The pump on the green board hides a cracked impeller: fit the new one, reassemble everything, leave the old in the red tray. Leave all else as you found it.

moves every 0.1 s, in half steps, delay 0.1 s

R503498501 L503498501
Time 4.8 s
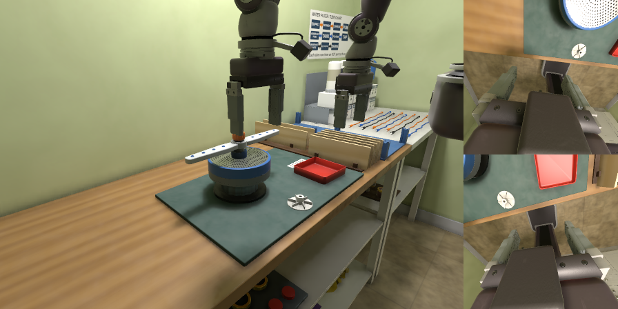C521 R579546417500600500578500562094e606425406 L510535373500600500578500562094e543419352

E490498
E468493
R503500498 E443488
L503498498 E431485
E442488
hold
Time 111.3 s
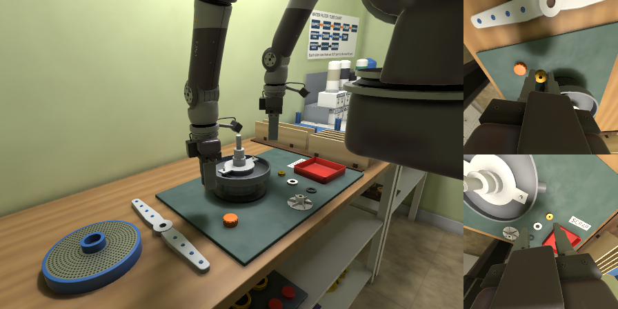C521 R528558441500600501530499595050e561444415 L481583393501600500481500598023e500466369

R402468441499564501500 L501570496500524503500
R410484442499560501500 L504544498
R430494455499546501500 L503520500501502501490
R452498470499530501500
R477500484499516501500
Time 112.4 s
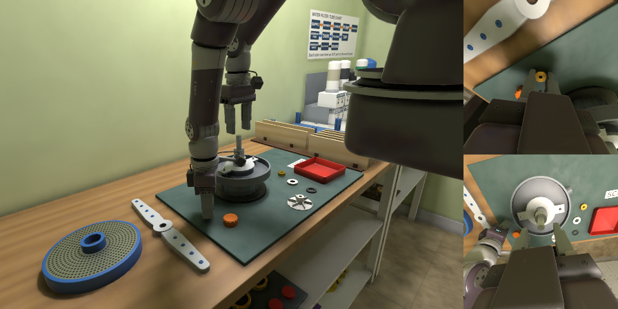C521 R504552427500600500574500567050e551449406 L481596392500600500497500600023e499476370

R501544499 L503500500
R501566499
R503572500
R504564498
R504546498
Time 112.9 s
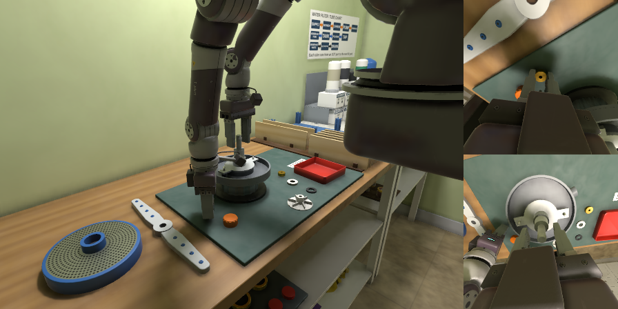C521 R504566427500600500574500567050e547460408 L481596392500600500497500600023e499475370

R501524499
R501508499500500500473 L503500500500500500513
hold
hold
hold
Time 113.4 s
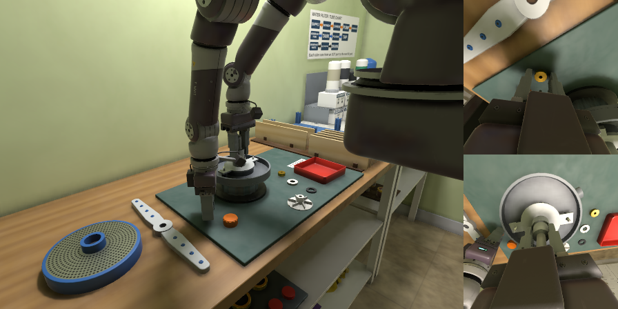C521 R504571427500600500574500567031e547462408 L481597392500600500497500600036e499476370

hold
hold
R503498500501500501490
R503494500
R503476500500500500500
R501456499
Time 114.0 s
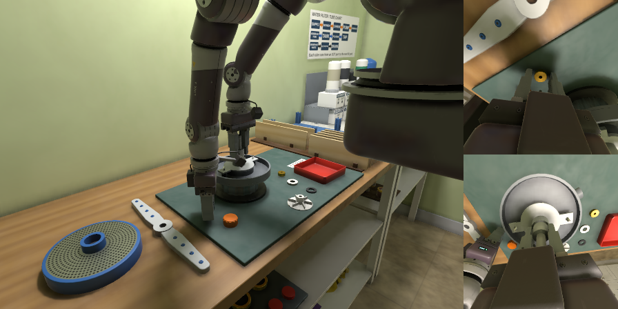C521 R504569427500600500574500567031e547461408 L481597392500600500497500600036e499476370

R501442499
R504438501 L501494499
R510446512 L503472500
R520460529 L503446503500506500500
R535480556 L509416514500520500500
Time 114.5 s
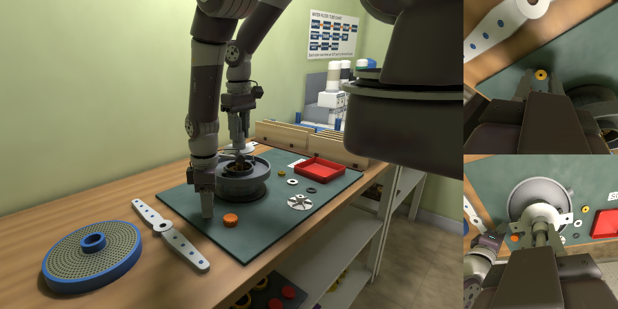C521 R505556430500600500574500567031e551451408 L481591392500600500498500600036e500471370

R549492583 L518396527500536500496
R560500601 L532396554500548500500
R564508607 L546410577499554499500
R566518609 L560436595497556500500
R564528607 L564458605500556500500
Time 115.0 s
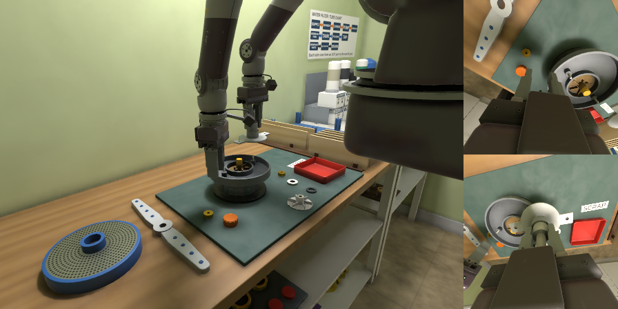C521 R519557455500600499574501567031e559453423 L490569407500600500538501592032e510454373

R560544603 L563480606501556499500
R555560594 L558494596501554499500
R544584573 L544510570500544500500
R531600550 L529518543501532499500
R517604523 L514514518501518499500
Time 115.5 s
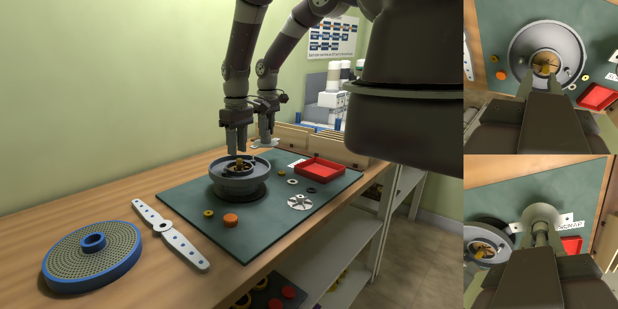C521 R531575477500600499574501567031e565472437 L503568428500600499573501569032e520461382

R506594505 L503504503
R501570499
R501546496
R500520497
hold
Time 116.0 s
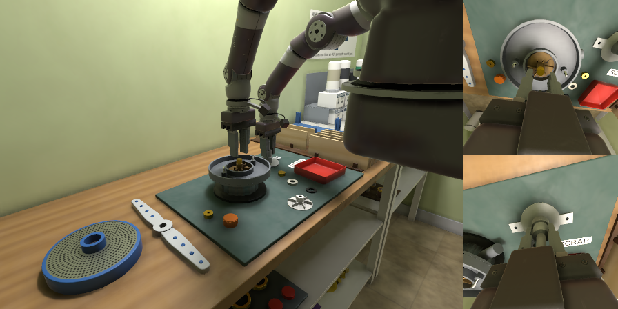C521 R532591478500600500574500567031e565487438 L503569429500600500574500567032e520462383

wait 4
L500498497
hold
hold
L500512497
L499526499
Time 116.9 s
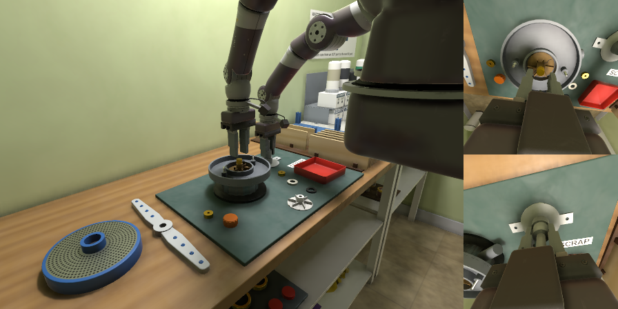C521 R532591478500600500574500567031e565487438 L503570429500600500574500567032e520463383

L499530499
R500498497 L500524497
L501514496
R500500497500500500520 L500506497500500500475
hold
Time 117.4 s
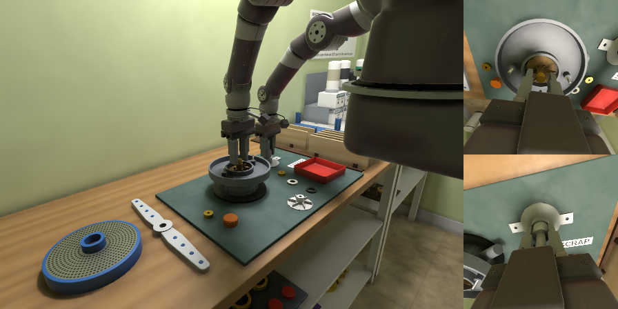C521 R532591478500600500574500567033e565487438 L503575429500600500574500567023e519468384

hold
L500498497
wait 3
R501496496
hold
hold
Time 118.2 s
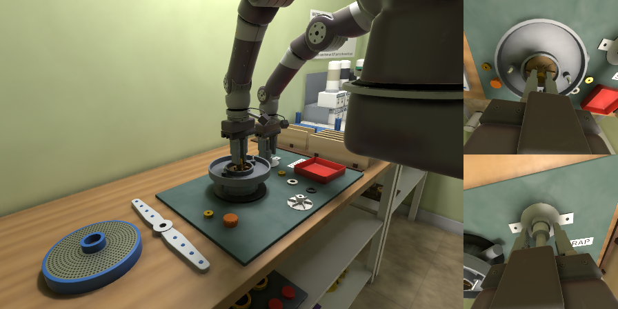C521 R532592478500600500574500567051e565487438 L503575429500600499574500567017e519468384

hold
L500496497
L500492497
L500486497
L500482497
R500496494 L500478497
L500472497
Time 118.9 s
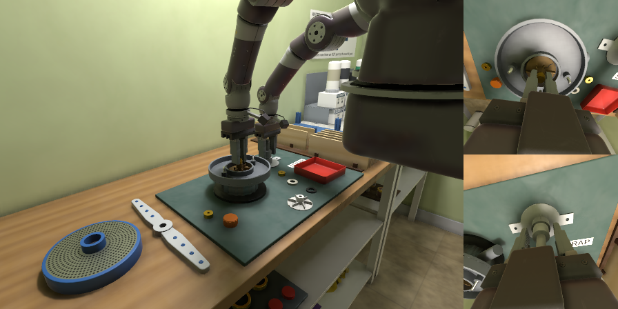C521 R532592478500600499574500567051e565487438 L503575429500600499574500567017e520467384

hold
L501492496
hold
hold
R501498499
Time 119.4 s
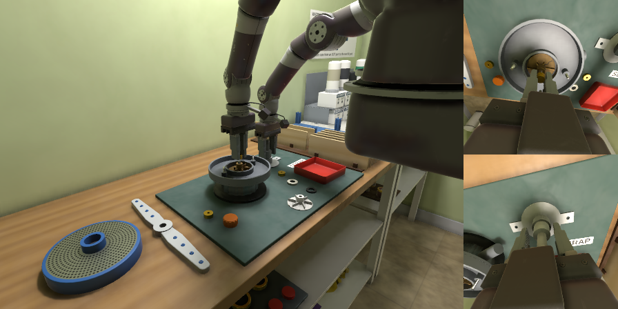C521 R532592478500600500574500567051e565488438 L503572429500600500574500567017e520465383

R503484497 L497494486
R501462496 L489488471
R500438494 L475484447
R498420493 L459482420
R492412482500500500484 L447484398
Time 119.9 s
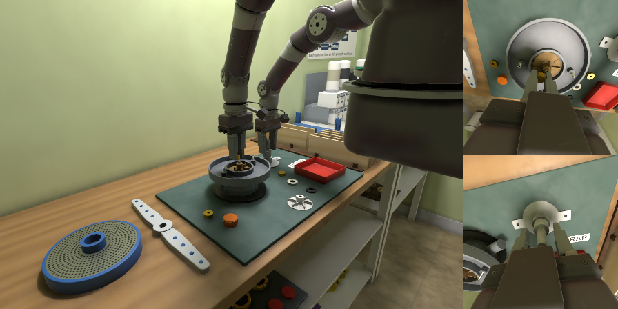C521 R532583477499600500574500567051e565477437 L499570422500600500574500567017e516459379

R483412465 L441484387500500500500
R470432443 L439486382
R458460424 L439486380
R449484405 L439486380
R440494394 L439486382
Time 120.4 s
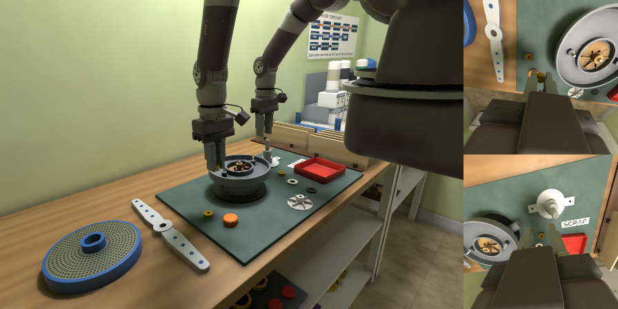C521 R525567465500600500574500567035e560461428 L484567393500600501574499567017e504448363

R437498385 L442488385
R435500381 L444490392
R439504385 L456492409
R444512395 L467492432
R457522420 L481494461
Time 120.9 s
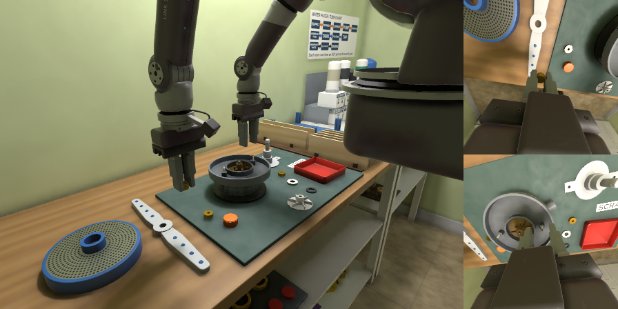C521 R509568436500600500574499567035e550460412 L470564366500600501574499567017e495444348

R475530450 L492496485
R490528478
R498516493
hold
hold
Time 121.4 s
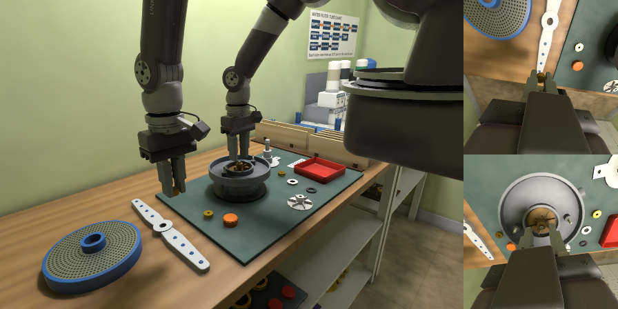C521 R503574427500600500574500567035e546465408 L468564363500600500574500567017e494444347

hold
hold
hold
R504498504 L504498501
L506498503
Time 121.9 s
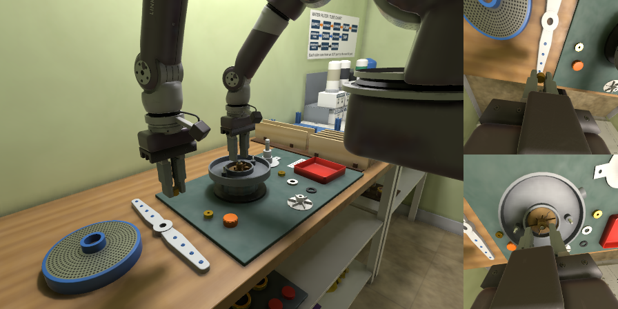C521 R503573427500600500574500567035e546465408 L467564363500600500574500567017e494444347

R504498501
hold
hold
R503514500
R504528501
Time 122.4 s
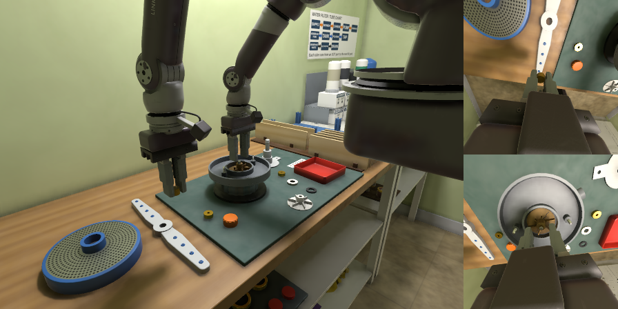C521 R503574427500600500574500567035e546465408 L468564363500600500574500567017e494444347

R504532501
R503526500
R501516499
R503506500500500500477
R503500500
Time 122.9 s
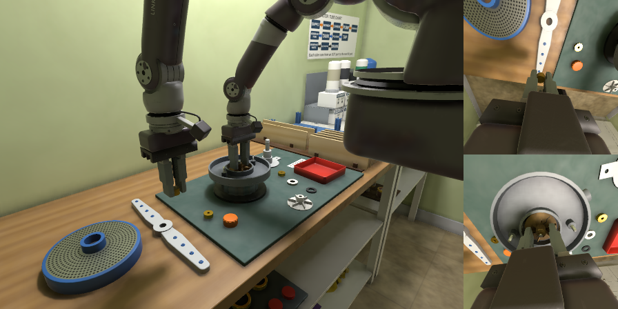C521 R504580427500600500574500567034e545471409 L468564364500600500574500567017e494444347

hold
hold
hold
R503498500501500501490
hold
hold
